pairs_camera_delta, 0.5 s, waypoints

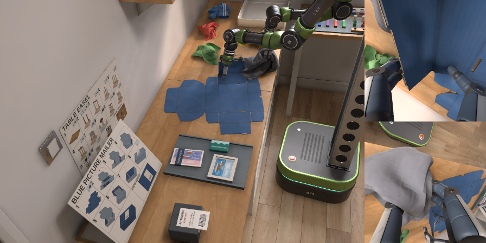R 481 -376 1939, -1 94 34, -4 34 -94, 0, tips 0 -11 146, 12 3 147, -12 2 147. L 238 -304 1964, -8 35 93, -9 93 -36, 76, tips 0 55 144, 12 -38 146, -12 -37 147. Base. Camera 1221, -10 -71 -70

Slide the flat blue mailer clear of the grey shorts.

R: position x=+0 y=+0 z=+0 thumb thumb_x=+0 thumb_y=+13 thumb_z=-5 index index_x=+0 index_y=-9 index_z=-4 middle middle_x=+0 middle_y=-10 middle_z=-4 | L: position x=+2 y=-15 z=-13 rotation rx=-6.0 ry=-0.8 rz=-0.3 grip=-15 thumb thumb_x=+0 thumb_y=-16 thumb_z=+1 index index_x=+0 index_y=+0 index_z=+0 middle middle_x=+0 middle_y=+0 middle_z=+0 | base forward=+0 left=+0 turn_left=+0.0
